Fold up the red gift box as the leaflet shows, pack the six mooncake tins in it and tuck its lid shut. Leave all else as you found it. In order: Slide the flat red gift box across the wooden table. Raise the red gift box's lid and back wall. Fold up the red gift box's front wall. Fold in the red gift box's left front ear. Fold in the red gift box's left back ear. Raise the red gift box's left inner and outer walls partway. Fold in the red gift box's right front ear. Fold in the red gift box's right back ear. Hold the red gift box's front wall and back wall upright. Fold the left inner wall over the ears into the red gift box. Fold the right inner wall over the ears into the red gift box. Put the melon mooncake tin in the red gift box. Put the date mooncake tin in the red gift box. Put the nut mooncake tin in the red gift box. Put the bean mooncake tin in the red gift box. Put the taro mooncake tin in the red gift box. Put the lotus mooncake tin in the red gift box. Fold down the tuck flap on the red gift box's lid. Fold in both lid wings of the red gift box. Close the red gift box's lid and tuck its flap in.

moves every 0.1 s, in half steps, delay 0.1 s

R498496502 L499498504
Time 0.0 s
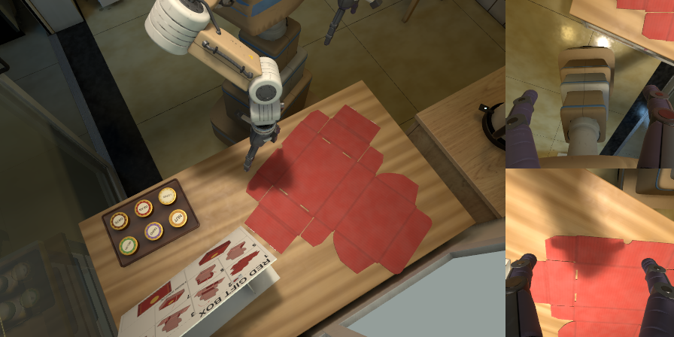C569 R507716349500600500561500579126t500426646i500574647e467611368 L568693440500600500439500421126t500575646i500426647e597614484

B499497495
B498490483
R498498502 B496481468
B493472453
B491464440
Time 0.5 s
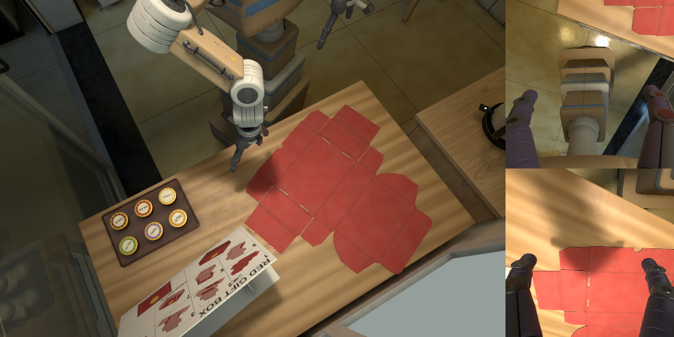C569 R490716346500600500568500573126t500426646i500574647e451611368 L558693432500600500432500426126t500575646i500426647e590614473

B490459432
B489458430
B488457429
B490461435
B492468446
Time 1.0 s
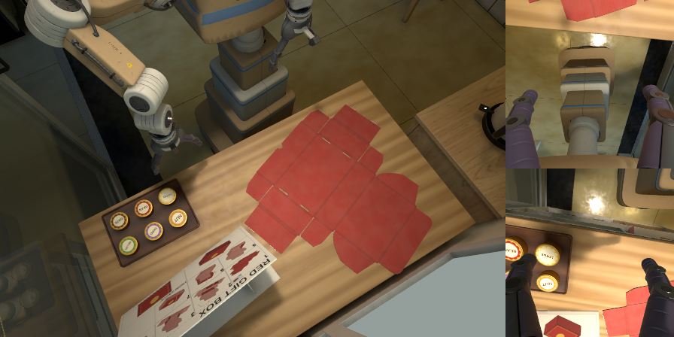C569 R441717344500600500583499556126t500426646i500574647e413611374 L526693412500600500417500444126t500575646i500426647e570614448

B494475458
B496484474
hold
R503496504 L505498503
hold
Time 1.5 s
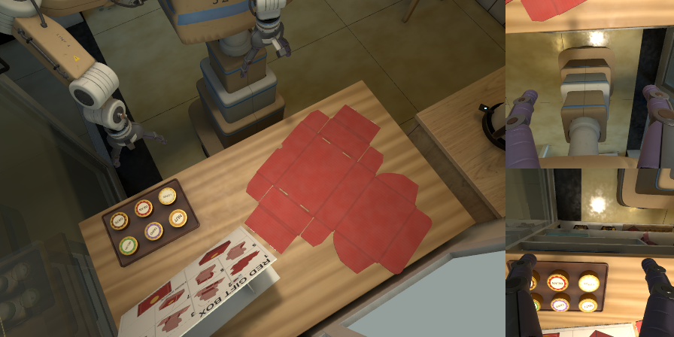C569 R419716348500600500588500547126t500426646i500574647e390611381 L511693406500600500412500453126t500575646i500426647e556614435

hold
hold
hold
R498494500498502500500
R495492497496506499500
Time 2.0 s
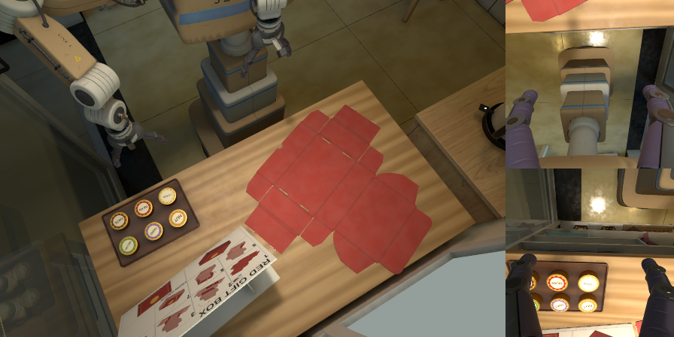C569 R419716347500600500588500547126t500426646i500574647e390611381 L511693406500600500412500453126t500575646i500426647e556614435

R490490492493512497500 L503498504
R483488487489518494500
R476486483486524493500e466506523
R473486479484528491500e463508526
R475488479481532488500e457514531
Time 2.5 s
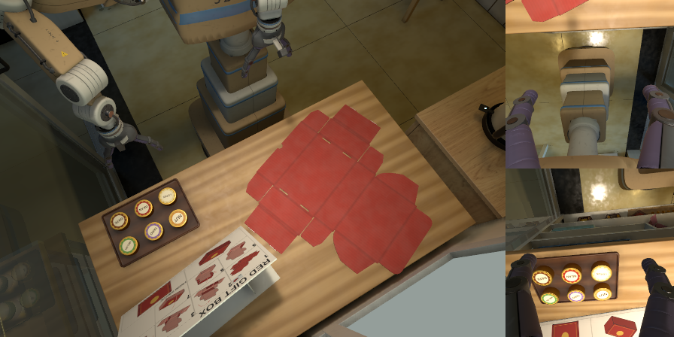C569 R414714343504600491594499533126t500426646i500574647e384612385 L511693406500600500412500453126t500575646i500426647e556614435

R477492478481536486500e454526532
R483494477482538481500e450538533
R491498477481540477500e451548531
R504502479483540475500e455556528
R518506478484540473500e461568520
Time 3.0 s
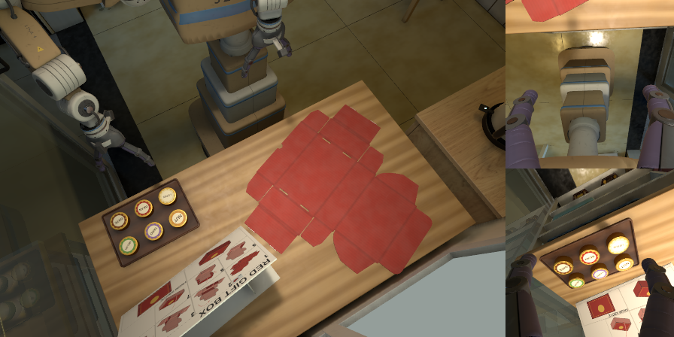C569 R410713336515595472599485501126t500426646i500574647e371620394 L511693406500600500412500453126t500575646i500426647e556614435

R536508476486536470500e471574510
R554506473485532468500e480580502
R572500471487528468500e494580489
R588494472489524468500e504576479
R600484471489520468500e513572473
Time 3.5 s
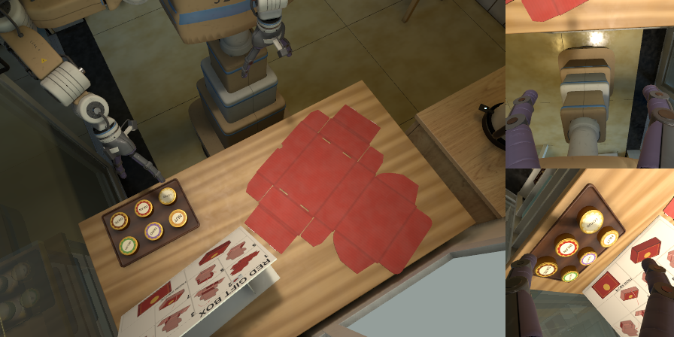C569 R426715327531583453585454474126t500426646i500574647e365643395 L511693406500600500412500453126t500575646i500426647e556614435

R608472471488516470500e525558464 Le496498501
R613462475488512472500e534546456
R626446476486508470500e545538450
R621438481485506475500e549524449
R608436488485502479500e548508453
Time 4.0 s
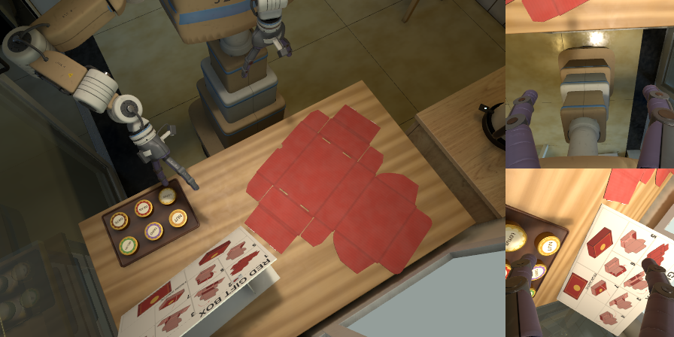C569 R453706320543569443569433472126t500426646i500574647e372653386 L511693406500600500412500453126t500575646i500426647e556613435

R598432492486500482500e550500455
R585434497487500484500e547492462
R573438499485500487500e538484468
R562444502486500491500e537482472
R550450504490498492500e530484479
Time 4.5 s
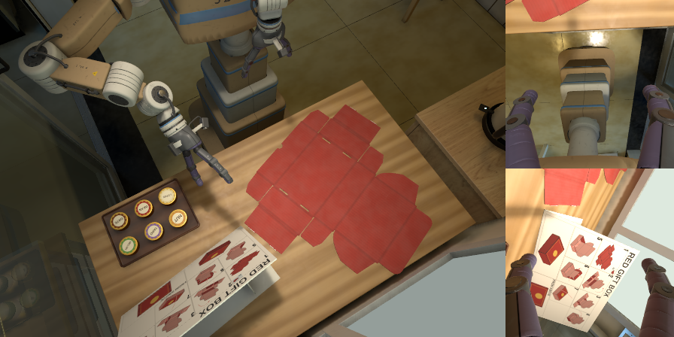C569 R476690317552555434558421481126t500426646i500574647e384652375 L511693406500600500412500453126t500575646i500426647e556613435

R538460506493498493500e526486486
R526470505493500495500e514490489
R515480505
hold
hold
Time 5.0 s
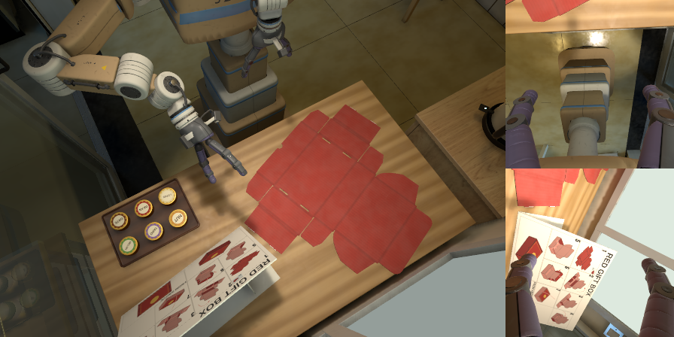C569 R484682318554549432555418485126t500426646i500574647e390649371 L511693406500600500412500452126t500575646i500426647e556613435

R500496502
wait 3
R501496506
R502494508
R501492506
R501494504
hold
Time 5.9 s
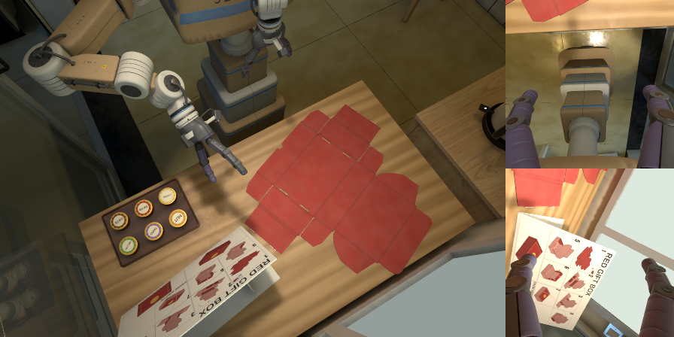C569 R484682318554549432555418485126t500426646i500574647e390648371 L511693406500600500412500453126t500575646i500426647e556613435

hold
R523500491t500507500i500493500 L540496488489482506500t500493500i500507500e547492511
R545504479t500512500i500488500 L580496471480464512500t500488500i500512500e592478528
R560506473t500511500i500489500 L601494465477456515500t500488500i500512500e604476540
R556504472498500500500t500509499i500490499 L599494463477456515500t500491500i500510500e596490539
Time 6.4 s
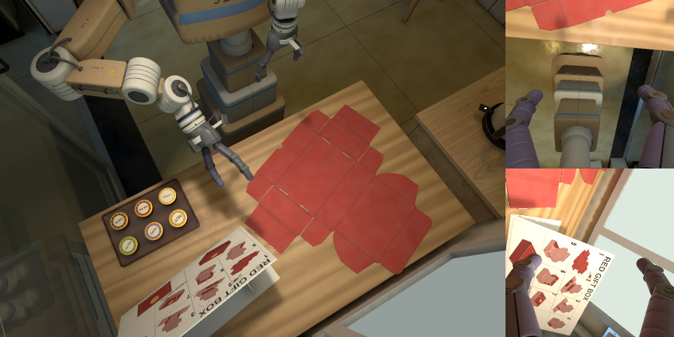C569 R490683314554549432555418485114t500434646i500565647e395649368 L522693401495599491421491439114t500566646i500435647e566611438

R549504471t500507500i500489500 L595494464475456515500t500494500i500504500
R549504471t500506500i500489500 L593494464474456514500t500500501i500501500
R552506473t500506500i500488500 L593494464476456513500t500496501i500514501
R554506473t500506500i500489500 L596496462476456513500t500501500i500502500
R554506473t500507500i500490500 L595496464476456513500t500497500i500507501
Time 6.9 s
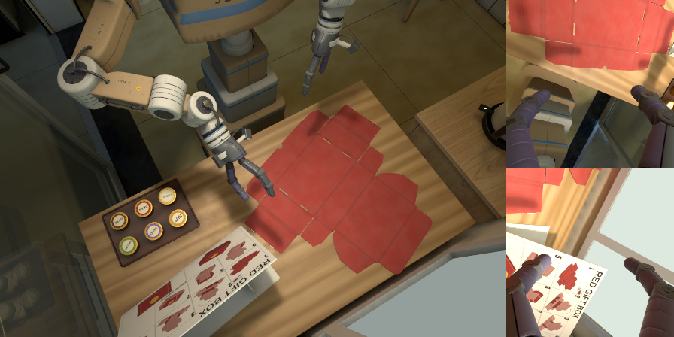C569 R504685306554549432555418486088t500445646i500549647e408652363 L547691390491594467454466418096t500559647i500446647e590613448

R554504473t500507500i500495500 L595494464474456514500t500500499i500495499
R552504473t500508500i500496500 L593496464474456514500
R554504473t500508500e560498494 L594496462475456515500
R552504473t500504500i500487499 L590496463476456513500
R552504473t500500499i500499500 L592494463474456514500
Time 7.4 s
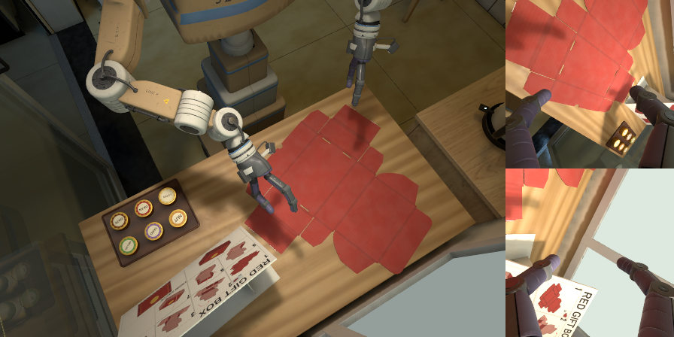C569 R518688298554549432555418486069t500456646i500541647e423653361 L572691379497583445494444417098t500558646i500443647e605621459

R551506471t500504499i500494499 L592494463474456514500
R552504473t500502500i500505500 L590496463476456513500
R552504473i500504500 L590496461474456514500
R549504471 L590494461474456514500
R551506471 L592494461474456514500
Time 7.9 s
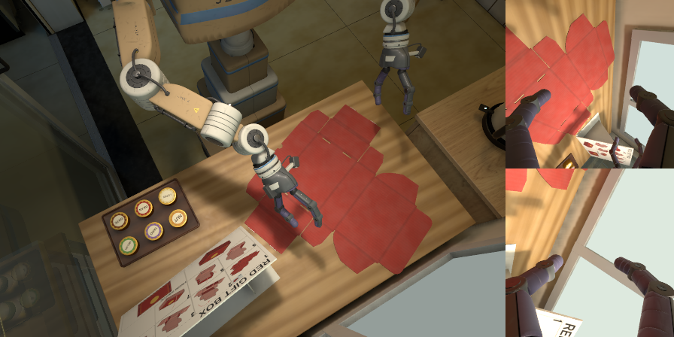C569 R534690288554549432555418486065t500459646i500540646e445653363 L600690366515568428536429440098t500558646i500443647e613631465

R546506474 L583496465476460513500
R530502486 L552496477485472507500
hold
hold
hold
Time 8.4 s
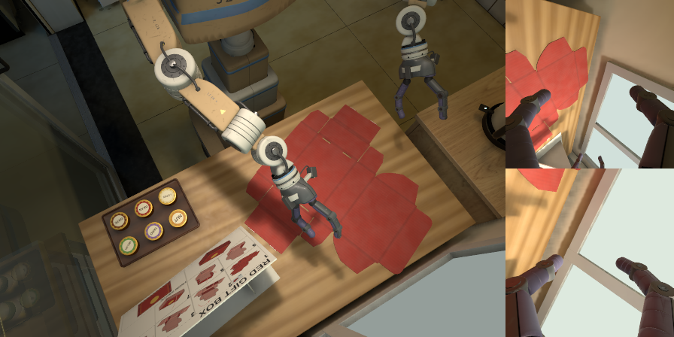C569 R541691284554549432556418486065t500459646i500541647e458652368 L612690361526562426551426456098t500558646i500443647e613635465

hold
hold
R495498505
R491498506 L494494501498500500500
L492494502
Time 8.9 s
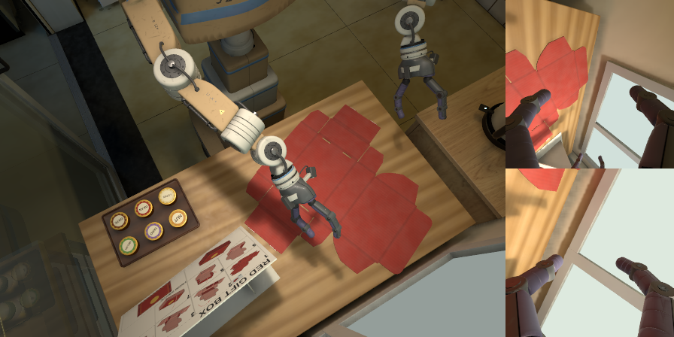C569 R540692284554549431555418486065t500459646i500541647e458652368 L611689361526561425551426456098t500558646i500443647e613635465

hold
hold
hold
R495498507 L498498502
R495506505e505514503 L498506502e499518496
R495518505e505534503 L498518502e501540496
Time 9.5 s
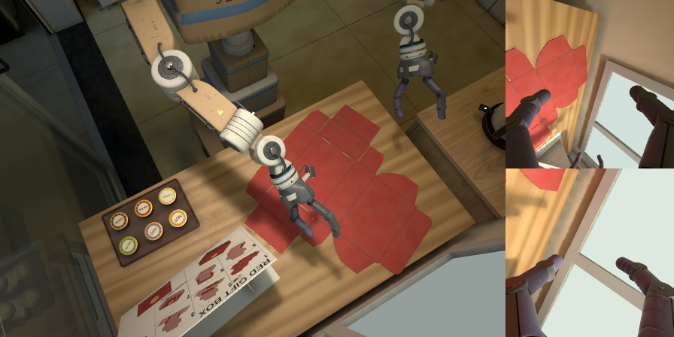C569 R540692284554548432555418486065t500459646i500541647e457653368 L611689361526561425551426457098t500558646i500443647e613635465

R495532503e505550503 L498532502e503558495
R496542503e505560503 L496542501e503568495
R497554505e505568503 L496554503e503576493
R497552505e505566503 L498552500500500500500e501574496
R495548505e504560501 L498548502e501566494
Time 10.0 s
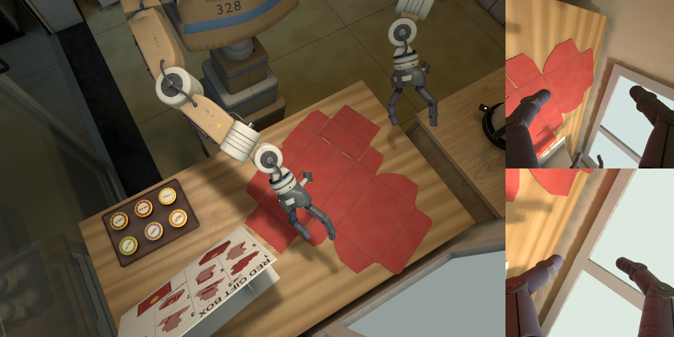C569 R540705284554549432556418486065t500459646i500541647e456669367 L611702361525561425551426456098t500558646i500443647e615653465

R495544503e504556501 L498544502e501560496
R495540503e504554501 L496540503e501556494
R497538505e506552501 L496538501e501556494
R497538505e506550501 L498538502e501554494
R496538503e506550501 L498538502e501554494
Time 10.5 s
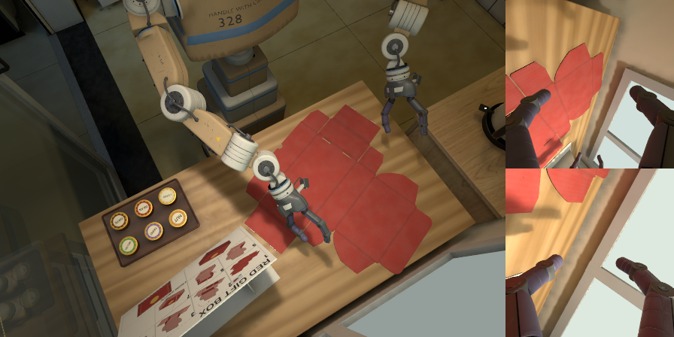C569 R540716284554549432556418486065t500459646i500541647e455681367 L611713361525562425551426456098t500558646i500443647e615665464

R497540505e506552501 L498540502e501556494
R497534505e506548499 L498536502e501552494
R496532503e506548499 L498534502e501552494
R496538503e506554501 L496536501e501556494
R499536504e506556501 L496536501e500556492
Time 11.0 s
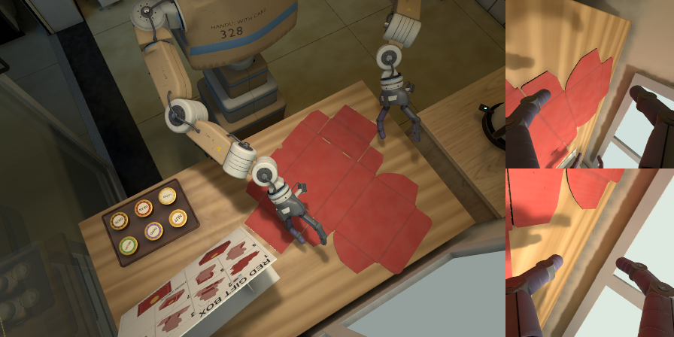C569 R540726284554549432556418486065t500459646i500541647e455695366 L611724361525561425551426456098t500558646i500443647e616679464

R499526504e506554499 L496528503e500554492
R496510503e506536501 L498512502e498540492
Re507514503 Le497520495
hold
hold
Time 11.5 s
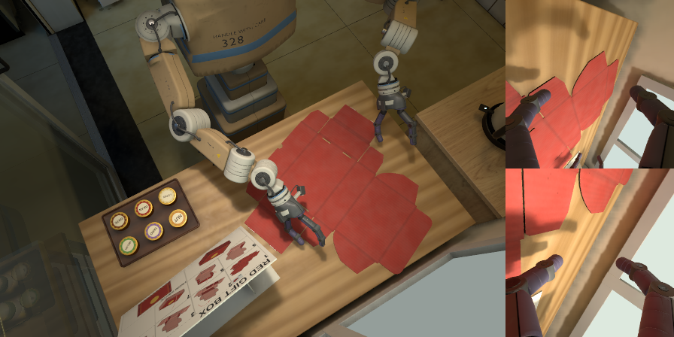C569 R540731284554548431555418486065t500459646i500541647e454707366 L611729361525561425551426456098t500558646i500443647e616690463

hold
hold
R497514505 L498514502
R497530505 L498530502
R497538505 L500540502
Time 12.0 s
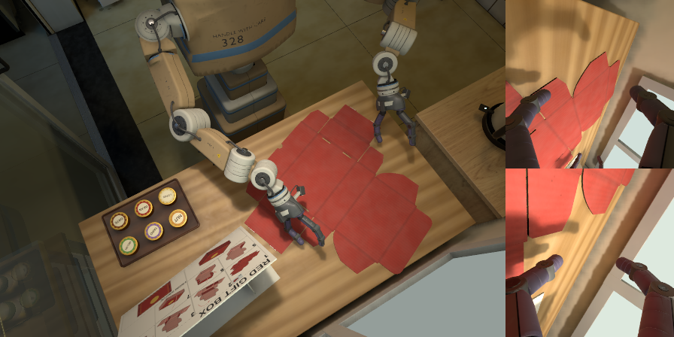C569 R540734285554549432555418486065t500459646i500541647e454707366 L611731361526561425551426456098t500558646i500443647e616691463

R497532505 L500534502500502500500
R497520505 L498520502
hold
R496502503500498500500t500497500 L498504502i500497500
R498502502t500496500 Li500495500
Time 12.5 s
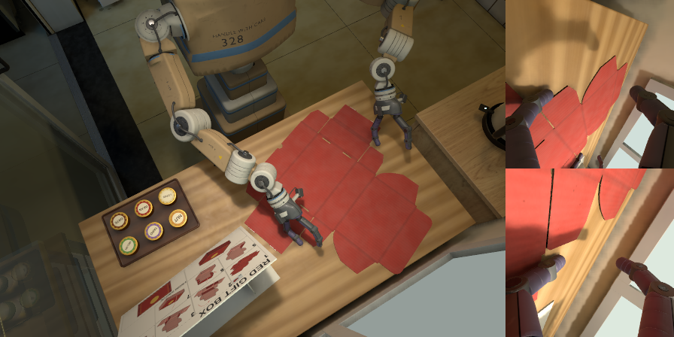C569 R540739285554548431555418486062t500462646i500541647e455710367 L611737361525562425551426456095t500558646i500446647e617694465

Rt500495500
Rt500494501 Li500493500
R497500507t500493501 L498502500i500492499
R493500518502498500500t500493501 L492502502
R486500533504494501500t500492501 L484500503i500491499
R480500541507484507500 L478500504i500490499
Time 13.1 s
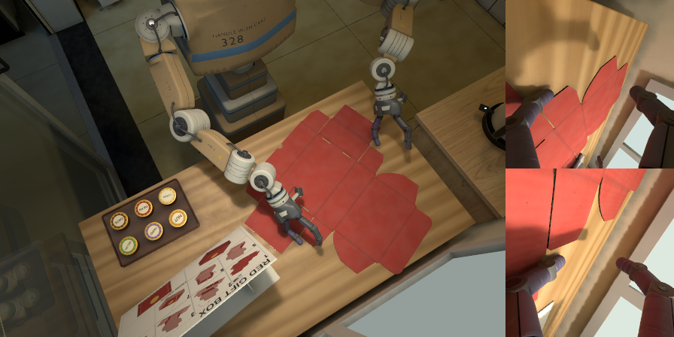C569 R539739287556549433556418487063t500461646i500541647e451713367 L611737361525562425551426456094t500558646i500447647e617695464

R472500543510476510500t500491500 L477498509i500488499
R463502550510474510500 L481500516i500488498
R457504560510476510500 L484500524i500488498
R452504565510476510500t500491500 L484502532i500487498
R453504567508478511500 L483502534
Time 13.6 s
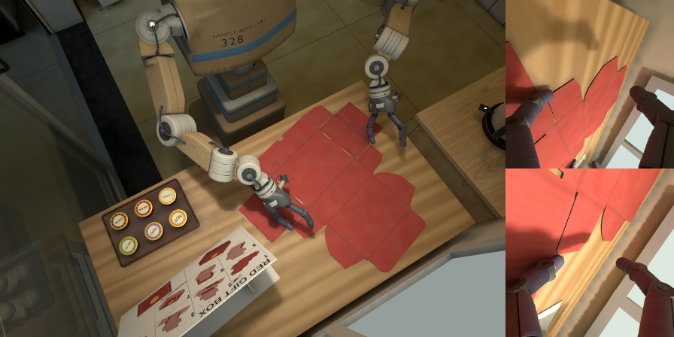C569 R533739298563556446563423492064t500460646i500541647e442714365 L607737364525561425551426456095t500558646i500446647e617695465

R453504569508480511500 L483502536i500486497
R455504567508482509500t500491500 L483502536
R455504567 L483502536i500485497
R453504567503496504500t500490500 L481502537i500485497
R453504567e453512508 L481502535
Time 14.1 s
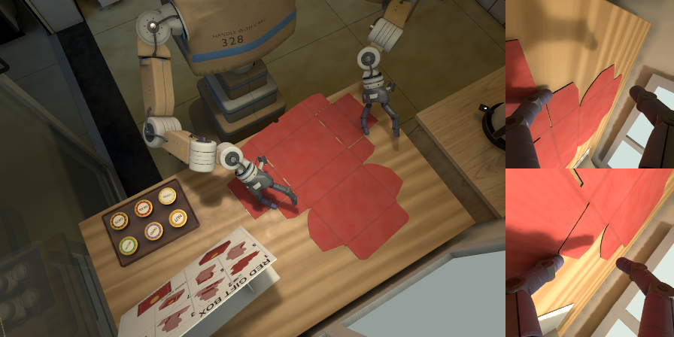C569 R520739317566563459569427498064t500460646i500541647e429719366 L603736373525561425551426457096t500558646i500445647e619695470

R453504569e443498502 L481504535i500485497
R453504569502498502500e438486498 L481504535i500484496
R455506569e438478498 L479504535
R463506559t500490501e453476500 L480502531
R469506547e461478500 L483504526i500483496
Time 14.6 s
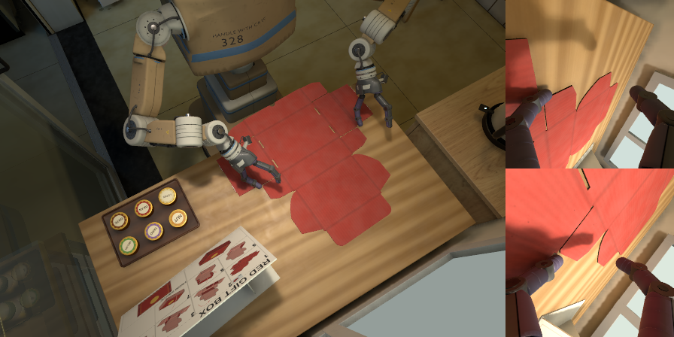C569 R510739332566563459569428499065t500459646i500541647e416717366 L599736380525561425551426457097t500558646i500444647e620694471

R474504540e467480499 L486504523
R479504535e476486501 L488504519e499490496
R485506526 L493504514i500483496e500490498
Rt500488500
hold
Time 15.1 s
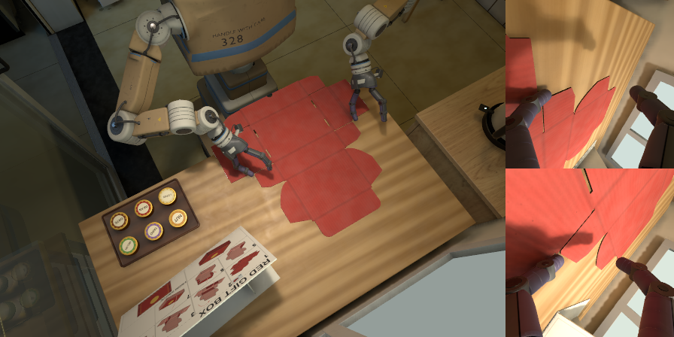C569 R505739341566563459569428499064t500460646i500541647e409712366 L596736385525561425551426457097t500558646i500444647e620692471

Rt500487500 Li500482496
R499504504 L497502505
R499496504t500486500e502498502 L497496505e497502496
R497482505e503486504 L497482505e496498499
R496466503e503474505 L497466505i500483496e494488499
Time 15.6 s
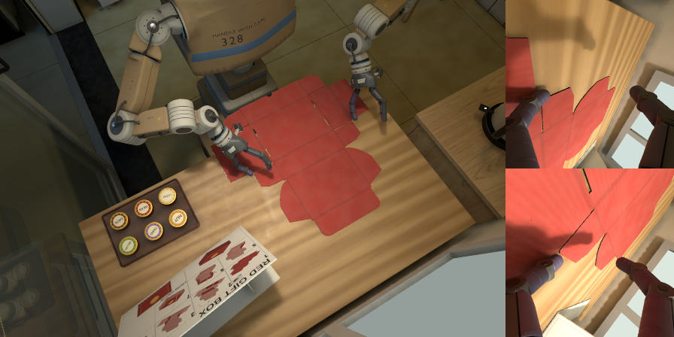C569 R504738341566564460569428499071t500453647i500541647e409711366 L596735385525562425551426456105t500558646i500436646e620691471

R498450502t500494499e505462503 L496450503i500490497e493476497
R499446504t500507500e507458503 L498446502i500507502e493470497
R498452502t500510500e505460503 L498452502i500514503e494470501
R500456502t500510500e501462506 L498456502i500515503e496468501
R500456502e503462504 L498456502e496468501
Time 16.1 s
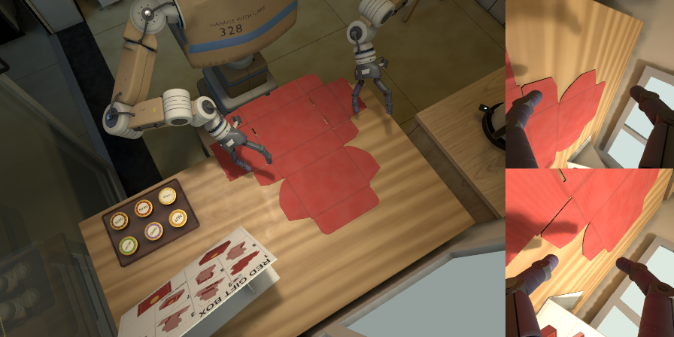C569 R504726342566564460569428498068t500456646i500541647e410700367 L595723385525562425551426456103t500558646i500438646e618683471

R498454502e503460504 L498454502e496468501
R498456502e501462504 L498456502e496470501
R498456502e503462504 L498456502e496468501
R500460502e503466504 L498458502e496470501
R500462502e501466506 L498460502e496472503
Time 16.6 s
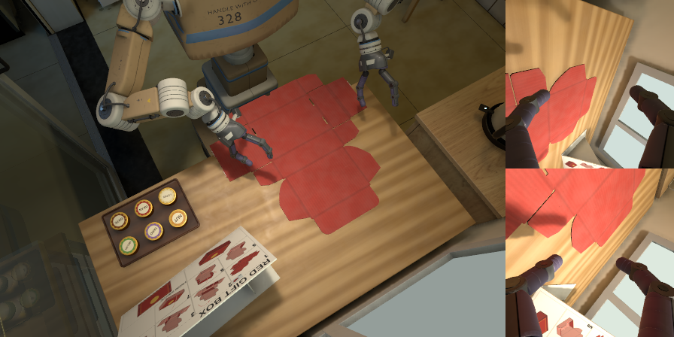C569 R504716342566564460569428498066t500458646i500541647e410692367 L596713385525562425551426456099t500558646i500442646e618676472

R498460502e501464506 L498460502e495472503
R498464502e499468506 L498466502e495476503
R498474502e501478506 L498476502e495486503
Re501494506 Le496500503
R500496502 L498496502
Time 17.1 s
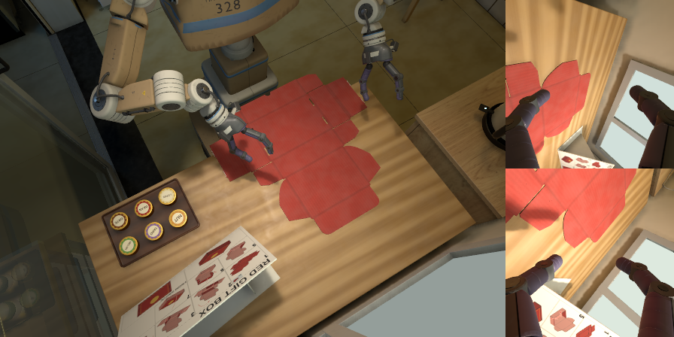C569 R504708342566564460569428498066t500458646i500541647e409683369 L595705385525562425551426456099t500558646i500442646e617669473

hold
hold
R498496502
R500500502500498500500 L487500507501500504500t500494500i500509501
R505510497499492496500 L458512523507504513500t500490500i500513501e503478493
R508520490498486492500 L430524537511510522500i500513500e506462499
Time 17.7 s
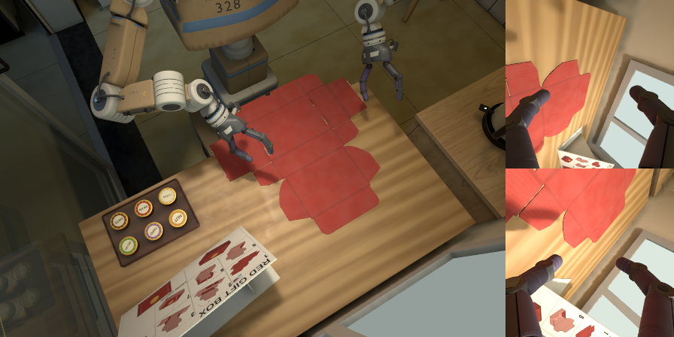C569 R505709342566564460569428499066t500458646i500541647e409684369 L595706386524562425551427456097t500557646i500443646e616670473

R509526486498482490500 L416528546512512528500t500493500i500511500e509458504
R510526488498480492500 L414530546515510532500t500495500i500511500e508464500
R512526487498482492500 L414532546515510532500t500495500i500512500e504472499
R512526487496484491500 L415532544514512530500t500494500i500512500e500494500
R512526487496484491500 L416532546514512530500t500493500i500511500
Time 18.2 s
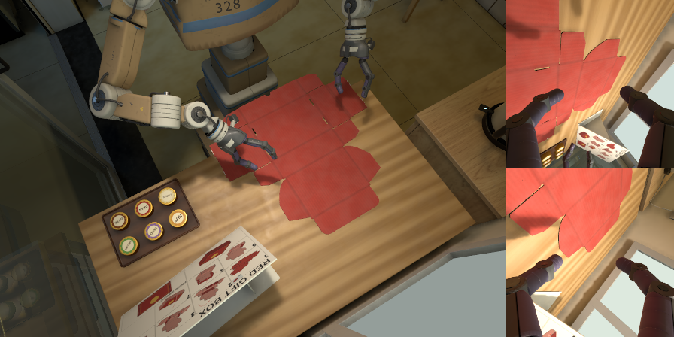C569 R508716338575559471564424509066t500458646i500541647e405690374 L574714396502573431562445444067t500545646i500462647e618660472

R510526488498482490500 L414532546515512532500t500489500i500505500
R512524487498482490500 L415530544514512530500t500488500i500504500
R512524489496482493500 L417530544512512530500t500498499i500504499
R512526489496482493500 L418532546512512530500t500491498i500518495
R512526487498482492500 L418532546512512530500t500498499i500503499
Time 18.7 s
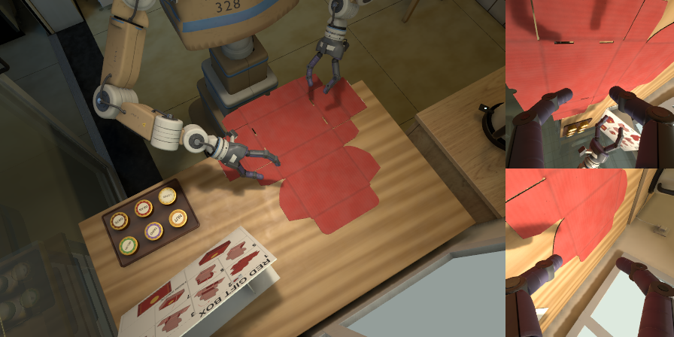C569 R511723335583552482555419521066t500458646i500541647e406693376 L551723408476578442567471432044t500532646i500472647e617667472

R512526487498482492500 L415534544514512530500t500488498i500512497
R512526489498484492500 L417534544514512530500t500500501i500491502
R512526489498484492500 L421536543512510528500
R512526487498482492500 L428542539510510527500
R514524489498482492500 L448554527508506519500
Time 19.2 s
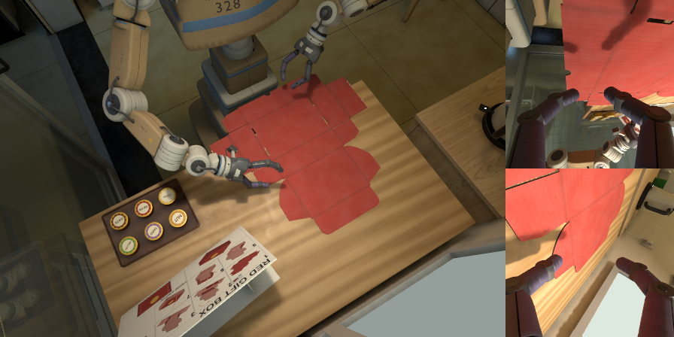C569 R515731331589546495545416530066t500458646i500541647e414693374 L529733419450574455564497424034t500527645i500477646e613681475

R512520489497486495500 L471556516504504509500
R505512495497492496500 L488534511501502504500
hold
hold
R498496502 L500498502
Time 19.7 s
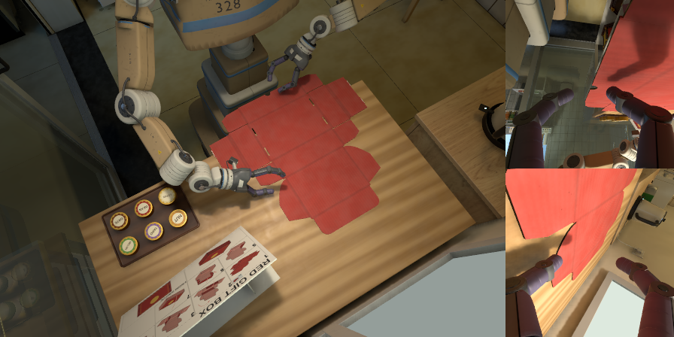C569 R517735329591541504537414536066t500458646i500541647e423690371 L521743423442571460562506421040t500529646i500472646e610691480

hold
hold
hold
R502496502
L500498502
hold
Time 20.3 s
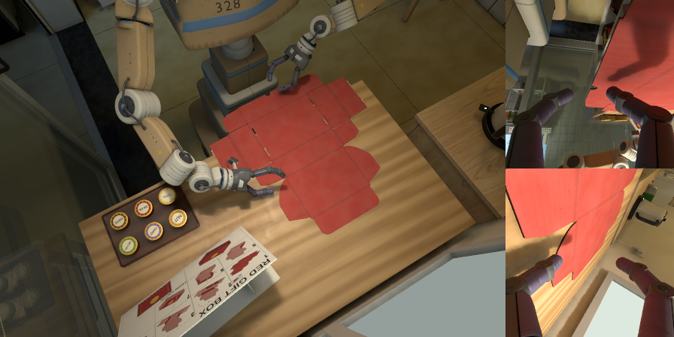C569 R517735329591541504537414536066t500458646i500541647e423690370 L521743423442571460562506421040t500529646i500472646e610691480

hold
L500506502
L500518502
L500522502
R500498502 L500524502
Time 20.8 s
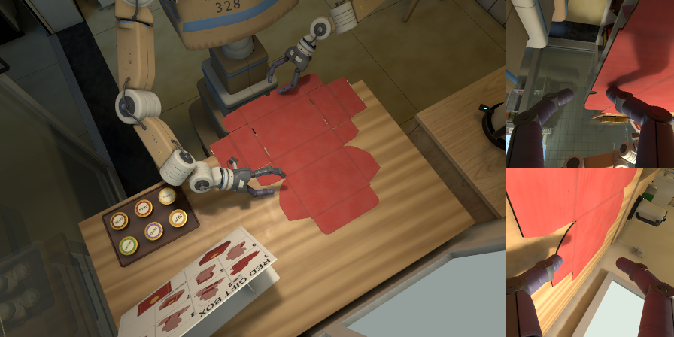C569 R517735329591541504537414536066t500458646i500541647e423690370 L522746423442571460562506421040t500529646i500472646e609692481

L500524502
R503498505 L501522504
R521500512 L499512504
R543500520 L500504502t500499500
R556500525
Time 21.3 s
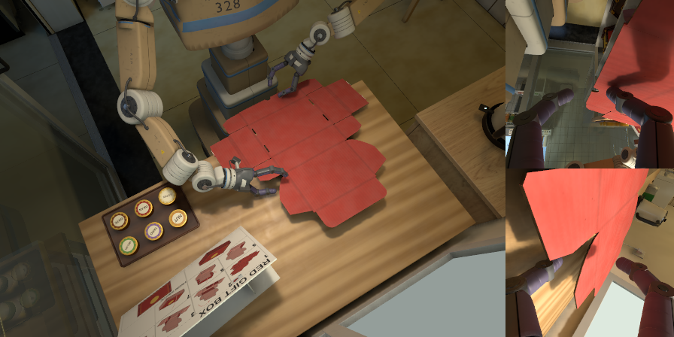C569 R520736330591541504537414536066t500458646i500541647e424690370 L522751424442571460562506421040t500529646i500472646e608695484

R553500522 L500496502
R531500514 L498482502
R512498508 L500468500500498502500
L501456487501488506500
L503450473504476509500t500501500
